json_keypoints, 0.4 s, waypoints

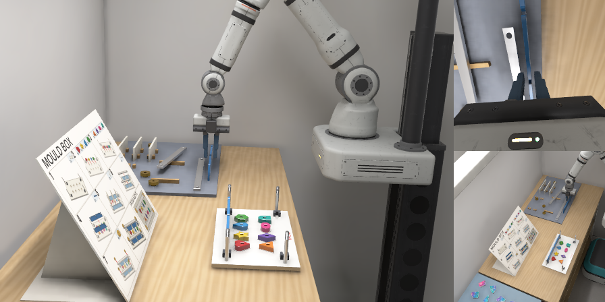R 496 17 58, 0 0 -100, -100 -1 0, 18. Base. Camera 431 1720 537, 1 -96 -27, -100 -2 4
{"arm": {"points": [495.7, 17.4, 178.3, 515.2, 17.2, 58.4, 477.4, 16.9, 58.2]}, "base": [0.0, 0.0, 0.000]}

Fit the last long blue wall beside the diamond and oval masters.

{"arm": {"points": [495.0, 23.1, 161.4, 514.5, 23.2, 41.5, 476.7, 22.9, 41.3]}, "base": [-0.1, 0.0, 0.000]}
